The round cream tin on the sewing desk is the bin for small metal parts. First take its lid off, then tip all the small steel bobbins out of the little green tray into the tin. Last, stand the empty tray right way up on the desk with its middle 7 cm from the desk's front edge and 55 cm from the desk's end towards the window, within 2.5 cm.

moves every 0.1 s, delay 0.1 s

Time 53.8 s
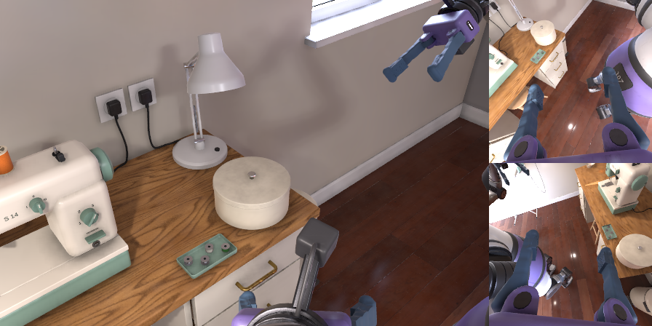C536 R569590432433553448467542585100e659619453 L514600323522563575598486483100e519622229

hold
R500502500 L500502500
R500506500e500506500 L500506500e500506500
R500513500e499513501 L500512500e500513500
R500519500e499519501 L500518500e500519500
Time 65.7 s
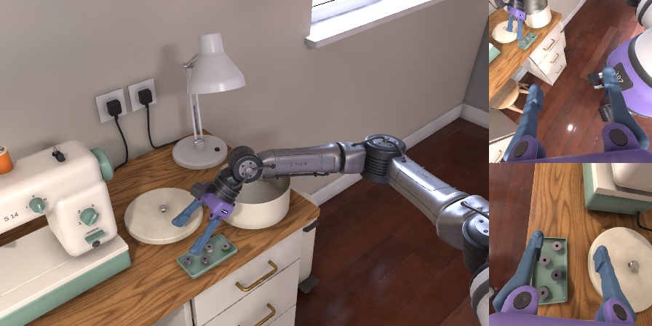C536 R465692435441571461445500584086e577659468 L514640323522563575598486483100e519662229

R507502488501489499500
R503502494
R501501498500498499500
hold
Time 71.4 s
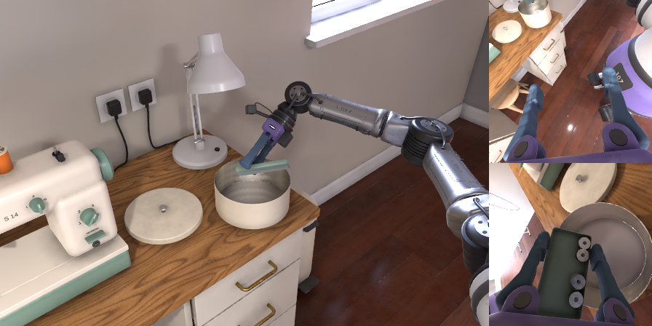C536 R500676483439562450529576558069e604651473 L514640323522563575598486483100e519663229

R501499501475519489500
R502500501474518489500
R502500502473517490500
R502500502472516490500
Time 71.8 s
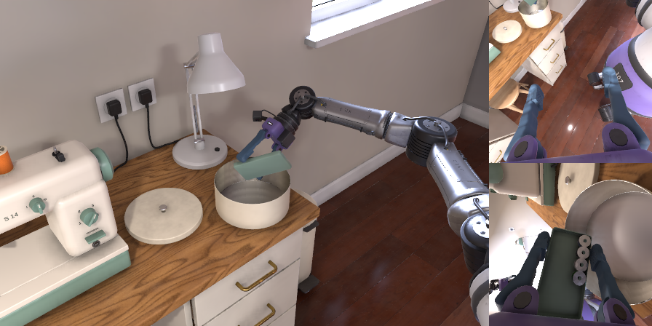C536 R501676483434552445550584520069e606651473 L514640323522563575598486483100e519663229

R502500502472515489500
R502500502472514489500
R502500501471512489500
R502500501470511489500
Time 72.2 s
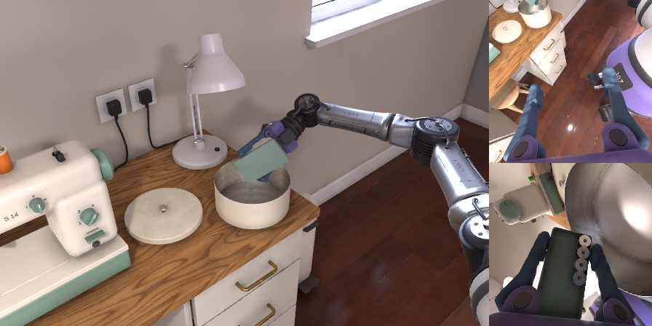C536 R502676484429538441562573472069e608651473 L514640323522563575598486483100e519663229

R502500502471510489500
R502500502472508489500
R502500501473507489500
R501500501480505492500
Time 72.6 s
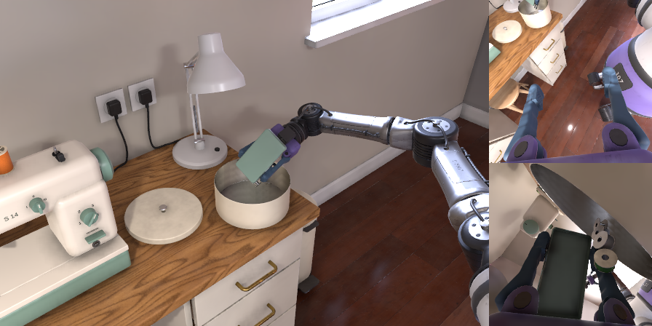C536 R502676485425521438565536434069e608651473 L514640323522563575598486483100e519663229

R501500501488502495500
R500500500494501498500
hold
R500500500500500500500
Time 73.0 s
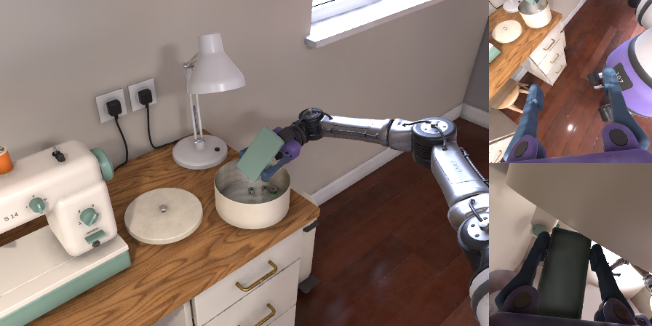C536 R503676485424517437565525428069e608652473 L514640323522563575598486483100e519663229

hold
R500499500501500500500
R500498500504499502500
R500497499508498505500
R498494498516496509500
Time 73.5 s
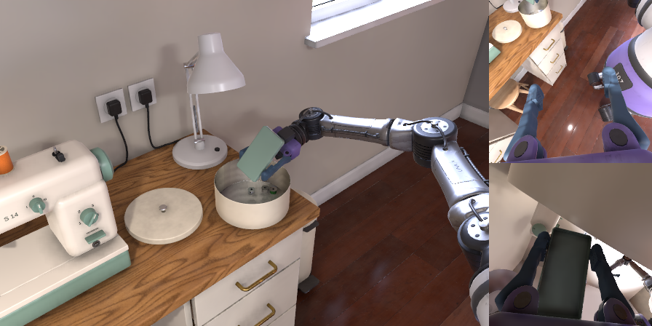C536 R503676485424518437565530430069e608651473 L514640323522563575598486483100e519663229

R497491498524495513500
R497489497529493517500
R497489497531490518500
R497488497532489518500
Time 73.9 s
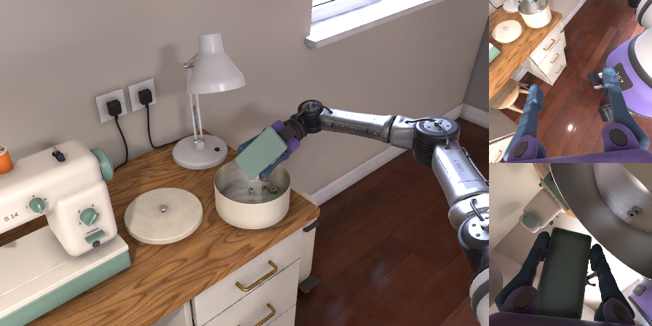C536 R501672484426526438560566455069e608651473 L514640323522563575598486483100e519663229

R495489495532488519500
R488491487532487519500
R479495477532487518500
R469499465532486517500e484502501
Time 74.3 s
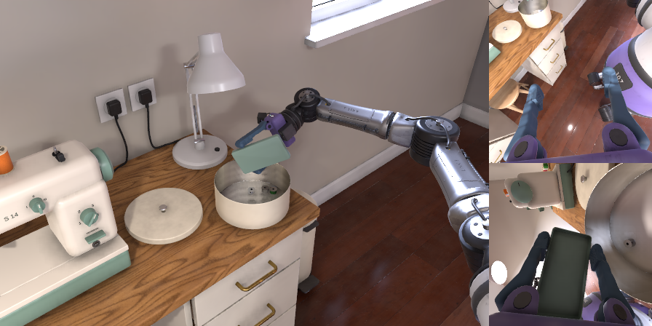C536 R499668481428535440545589498069e607651473 L514640323522563575598486483100e519663229

R462501456532485517500e477504500
R459503453531484517500e471505498
R459505453530483516500e466505496
R459507452528483515500
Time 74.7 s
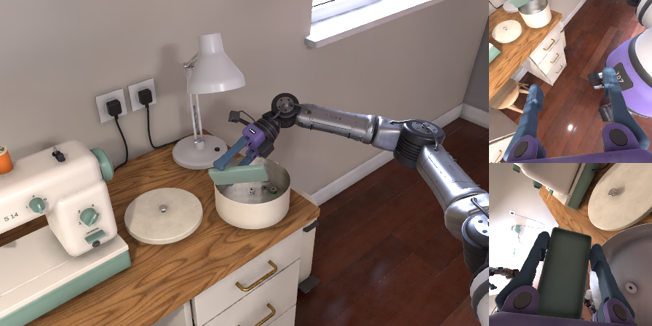C536 R480668461432547444511583555069e593653472 L514640323522563575598486483100e519663229

R460511452526484513500
R461516454524485511500
R461518454522485509500
R460520455520485508500
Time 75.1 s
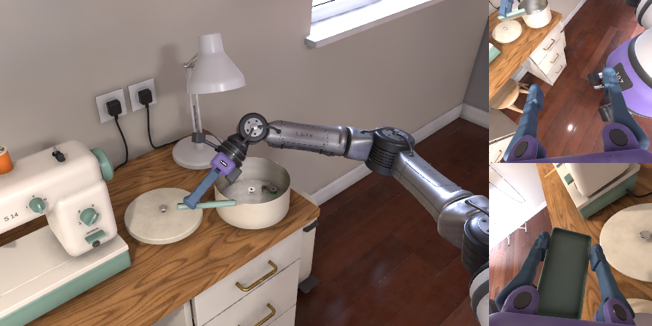C536 R462674440437557447481554582069e574656467 L514640323522563575598486483100e519662229

R461521455520485508500
R461521455520485508500
R461520454520485507500
R461521455519484507500
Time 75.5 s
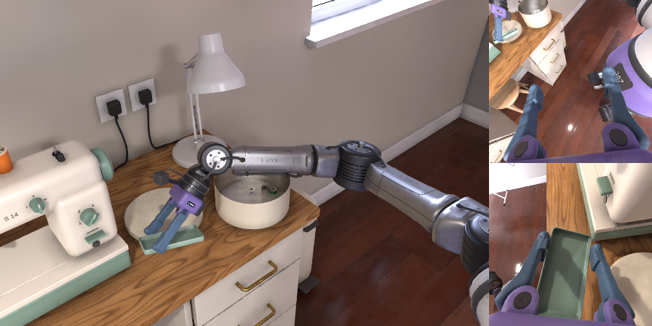C536 R447682423441564451458528587069e558657458 L514640323522563575598486483100e519663229

R462523459517485506500
R465526466512489504500
R469530474507494502500
R477529485503498501500
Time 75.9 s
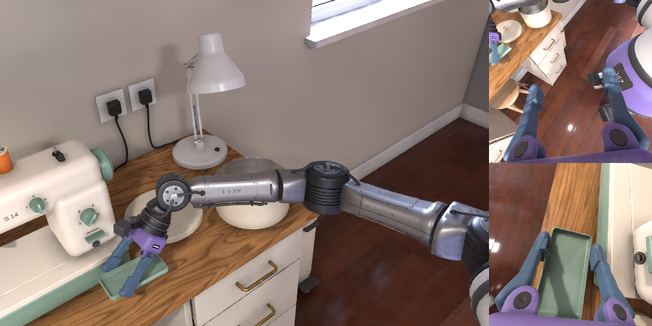C536 R428693403447572455437502578069e536659434 L514640323522563575598486483100e519662229

R485524493
R492518498
R497514499
R499507501
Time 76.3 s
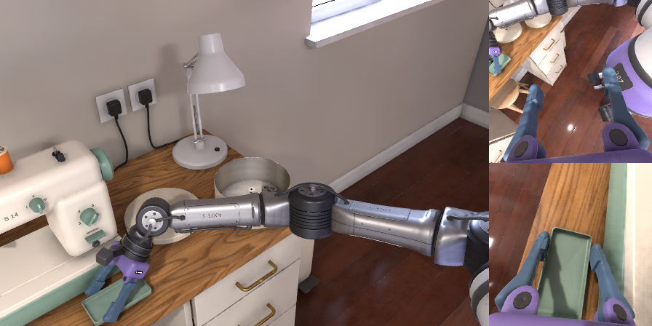C536 R422703400446572456437500577069e532662426 L514640323522563575598486483100e519663229

R500502501
hold
hold
R500500500500500500517
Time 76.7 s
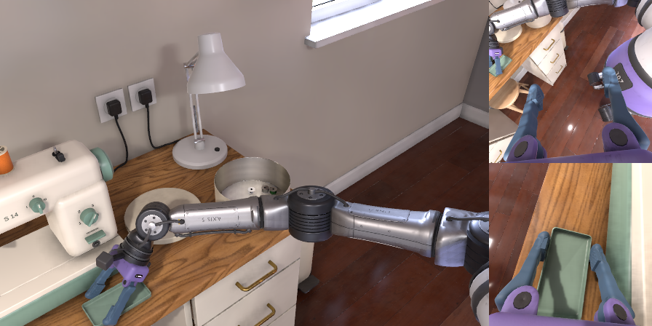C536 R422704400446572456437500577069e532662426 L514640323522563575598486483100e519663229

hold
hold
hold
R500499500
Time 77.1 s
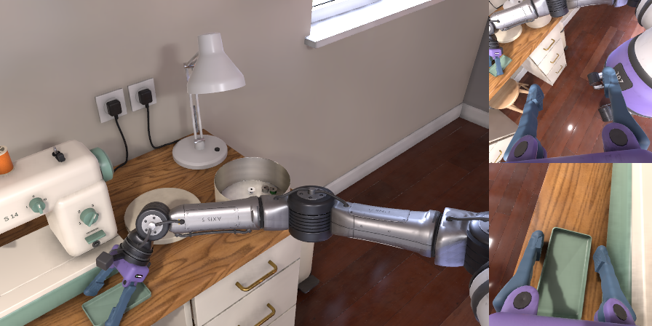C536 R422704400446572456437500577086e532662426 L514640323522563575598486483100e519663229

R501492501
R503482502500500501514
R510468501498502502500
R517458498496504504500
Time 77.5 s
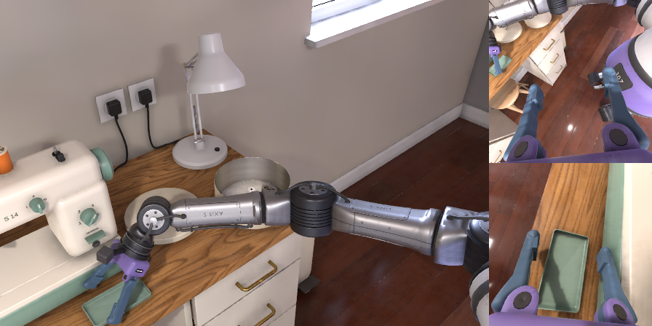C536 R424696400445571456438500578100e535660432 L514640323522563575598486483100e519663229

R524457494494505508500
R527463489493506510500e532490542
R523475490494505507500e524491529
R516484492496503504500e515496516
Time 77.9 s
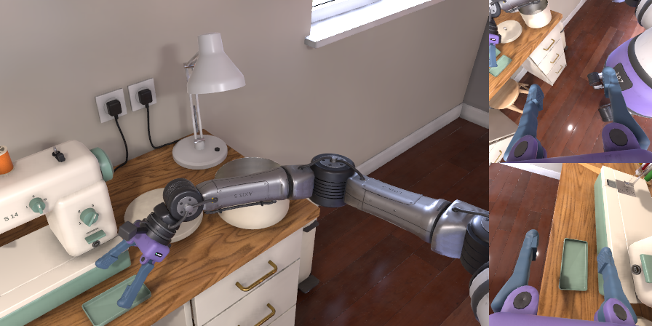C536 R435681397433560456445499583100e547655448 L514640323522563575598486483100e519663229

R507493496498501502500
R502498499499500501500
hold
hold
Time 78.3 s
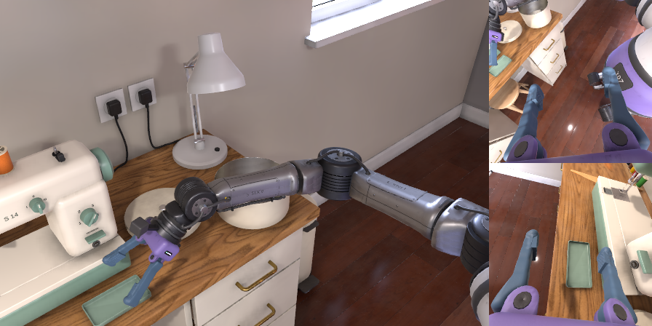C536 R437679396431557456446500584100e549655450 L514640323522563575598486483100e519662229

hold
hold
hold
hold
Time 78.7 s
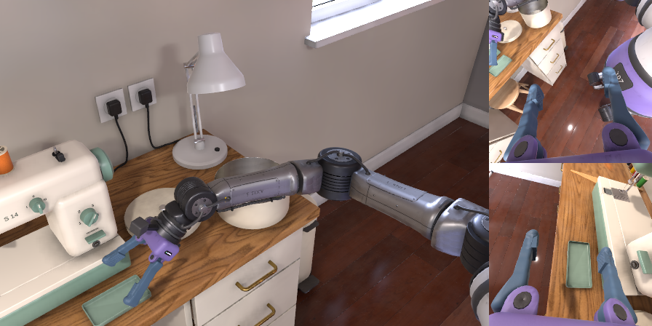C536 R437679396431557456446500584100e549655450 L514640323522563575598486483100e519662229

hold
hold
hold
hold
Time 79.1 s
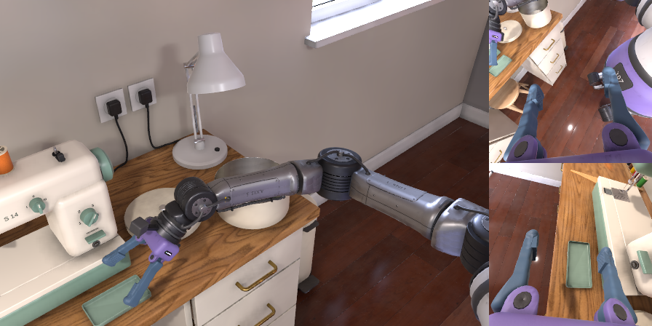C536 R437679396431557456446500584100e549655450 L514640323522563575598486483100e519662229

done
